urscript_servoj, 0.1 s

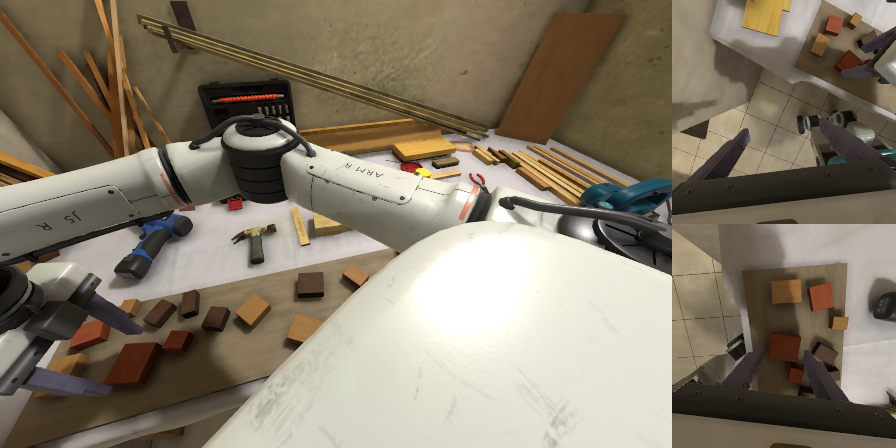R joints 91 -7 -90 69 -89 91 31, 444 104 67, 0 0 -100, 71 -70 0, 72. L joints 117 74 -85 120 113 -112 51, 330 330 225, 0 0 -100, 0 -100 0, 128. Torso joints 361. Base. Camera 125 -59 462, 48 -51 -71, -73 -68 0
servoj([1.5925, -0.1257, -1.5666, 1.2084, -1.5503, 1.5806, 0.5414]) # right
rq_move(112) # right
servoj([2.0409, 1.2928, -1.4888, 2.1022, 1.9722, -1.9493, 0.8914]) # left
rq_move(0) # left
set_torso([0.361])
set_base([0.000, 0.000, 0.0000])

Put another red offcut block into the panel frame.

servoj([1.5855, -0.1251, -1.5720, 1.2089, -1.5554, 1.5735, 0.5367]) # right
set_base([0.000, 0.000, -0.0002])
